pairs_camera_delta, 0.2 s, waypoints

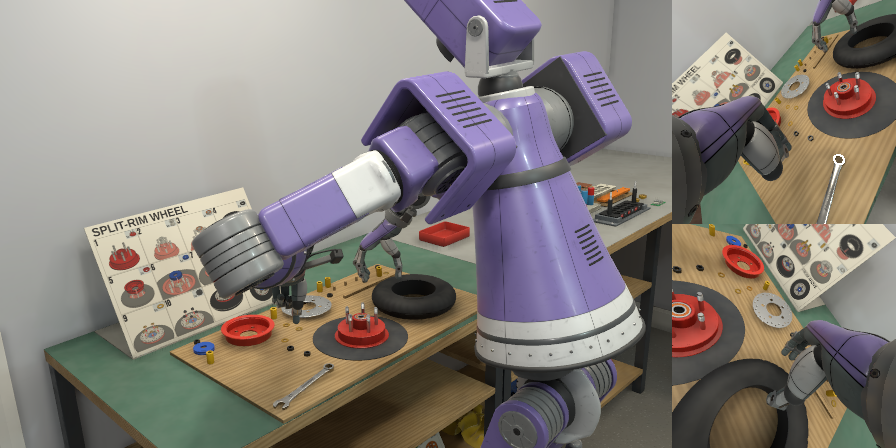R 108 122 1640, 18 95 27, -94 10 31, 65, tips 15 6 124, 21 87 125, 4 87 125, -12 88 121. L -80 184 1344, 5 95 32, 24 30 -92, 0, tips 21 -45 80, 17 -48 125, 6 -44 74, -10 -40 66. Base. Camera 709, -5 -95 -31

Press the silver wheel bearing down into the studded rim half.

R: position x=+1 y=+1 z=+0 rotation rx=+0.1 ry=-0.2 rz=+0.0 thumb thumb_x=+0 thumb_y=+0 thumb_z=+0 index index_x=+0 index_y=+0 index_z=+0 middle middle_x=+0 middle_y=+0 middle_z=+0 | L: position x=+26 y=-9 z=+25 rotation rx=-0.6 ry=+0.0 rz=+0.2 thumb thumb_x=+0 thumb_y=+0 thumb_z=+0 index index_x=+0 index_y=-1 index_z=+0 middle middle_x=+0 middle_y=+0 middle_z=+0 ring ring_x=+0 ring_y=+0 ring_z=+0 | base forward=+0 left=+0 turn_left=+0.0
